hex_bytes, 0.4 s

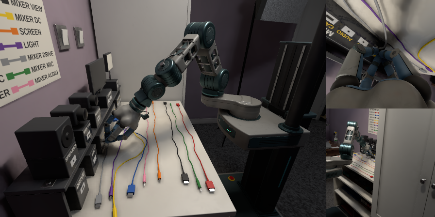R -204 363 544, -65 75 -10, 7 -7 -99, 12, tips 0 -21 157, 7 0 157, 0 10 160, -5 0 157. Base. Camera 430, 0 40 92, 100 -1 0

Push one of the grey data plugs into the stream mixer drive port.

800800800800800800DB38006A089F96A8009498009B298669E800940800800800
